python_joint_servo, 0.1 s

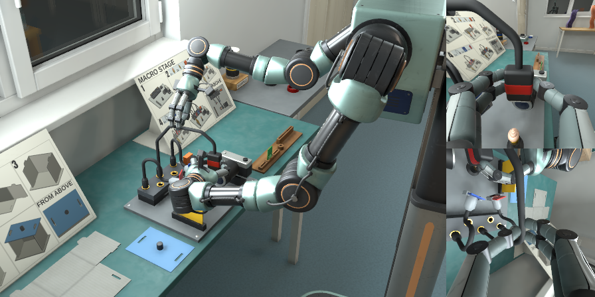R joints 39 -9 60 39 -93 -82, 609 3 974, 0 71 -70, -1 70 71, 3, tips 0 -8 144, 12 12 146, -12 12 147. L joints 14 1 59 81 -84 -19, 487 14 881, 6 -98 -18, -100 -5 -5, 34, tips 0 24 145, 12 -28 146, -12 -27 147. Torso joints 798. Base. Camera -10 1158 1744, 32 -77 -55, -93 -38 0
right.servo_j([0.678, -0.149, 1.044, 0.672, -1.626, -1.423])
right.gripper.move(0.003)
right.move_thumb(0.000, -0.008, 0.144)
right.move_index(0.012, 0.012, 0.146)
right.move_middle(-0.012, 0.012, 0.147)
left.servo_j([0.249, 0.013, 1.030, 1.422, -1.468, -0.329])
left.gripper.move(0.034)
left.move_thumb(0.000, 0.024, 0.145)
left.move_index(0.012, -0.028, 0.146)
left.move_middle(-0.012, -0.027, 0.147)
torso.move(0.798)
base.move(0.000, 0.000, 0.000)

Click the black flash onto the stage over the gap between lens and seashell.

right.servo_j([0.679, -0.153, 1.027, 0.661, -1.618, -1.426])
right.gripper.move(0.000)
right.move_thumb(0.000, 0.014, 0.132)
right.move_index(0.012, -0.008, 0.137)
right.move_middle(-0.012, -0.012, 0.136)
left.servo_j([0.247, 0.015, 1.032, 1.422, -1.466, -0.329])
left.gripper.move(0.035)
left.move_thumb(0.000, 0.026, 0.145)
left.move_index(0.012, -0.029, 0.146)
left.move_middle(-0.012, -0.028, 0.147)
base.move(0.000, 0.000, 0.001)
